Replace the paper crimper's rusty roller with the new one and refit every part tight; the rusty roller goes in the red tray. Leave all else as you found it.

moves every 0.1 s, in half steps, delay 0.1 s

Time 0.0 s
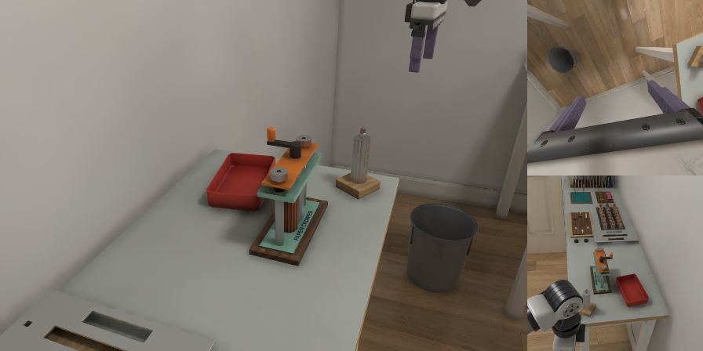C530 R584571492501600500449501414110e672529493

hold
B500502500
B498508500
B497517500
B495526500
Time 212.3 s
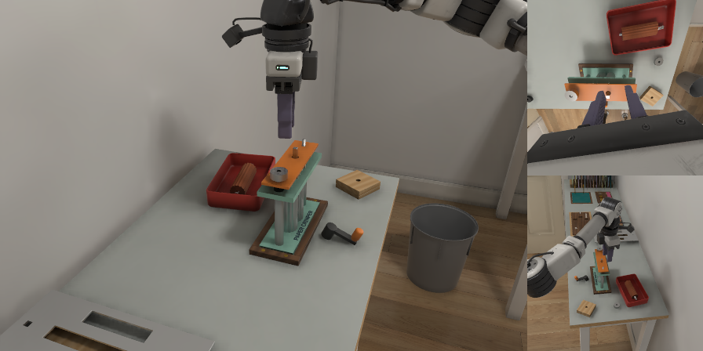C530 R507574414500600500504500600035e589533450

R516540596500392500500
R515552594500394500500e537522528
R513568587500402500500e536524525
R511582576502416501500
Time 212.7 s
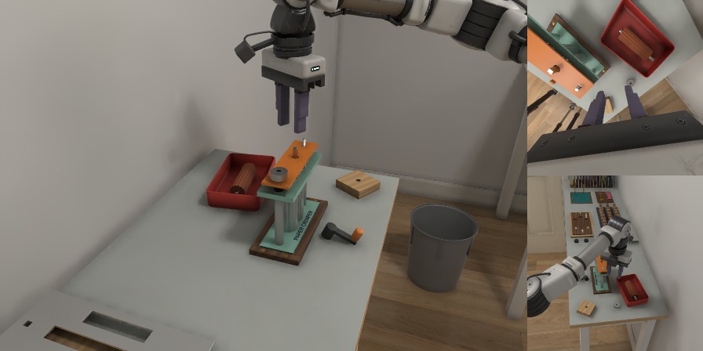C530 R511584436500600500426500567035e598541459

R506590551500442500500
R504588525500468500500
R501572508
R500554503
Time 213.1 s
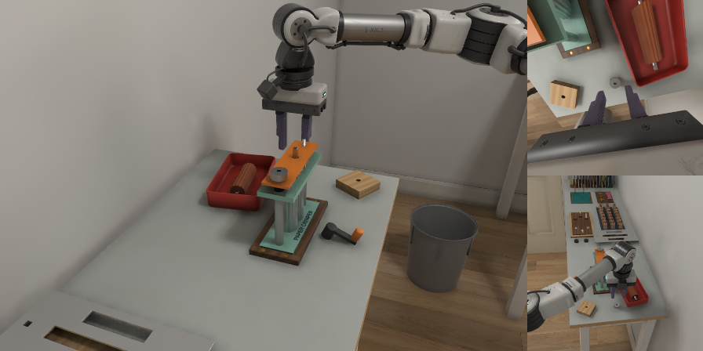C530 R512600445500600500407500537035e601549461

R500528500
R501510498
hold
hold
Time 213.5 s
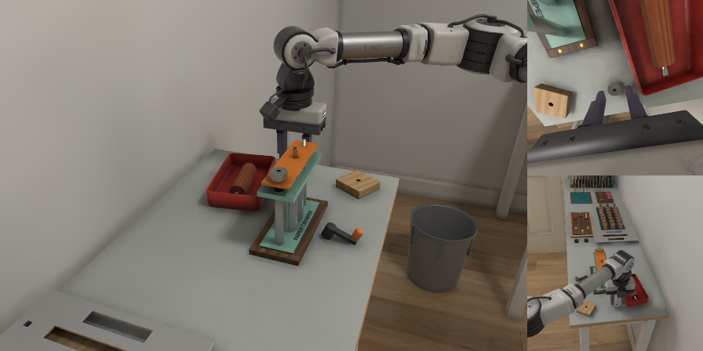C530 R512608446500600500407500536035e601553462

hold
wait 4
R500510500
R500522500
R500528500
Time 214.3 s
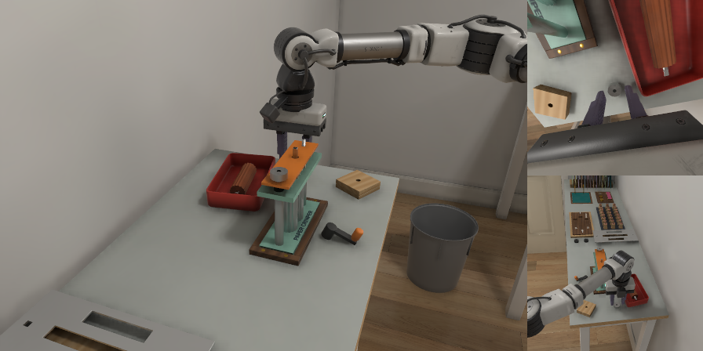C530 R512609445500600500407500536035e601553462

R500524500
R502514501
R500506500
hold
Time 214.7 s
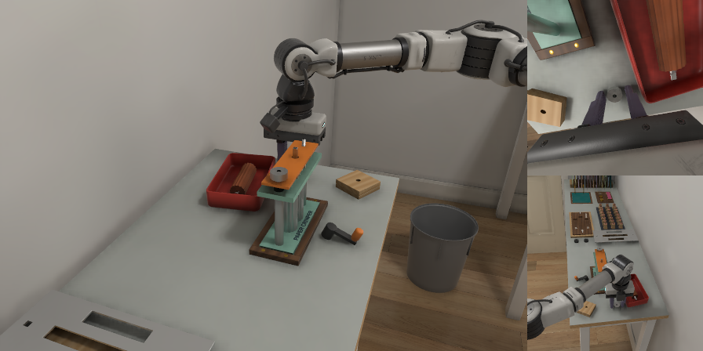C530 R512613446500600500407500536035e601556462

R500500500500500500465
hold
hold
hold
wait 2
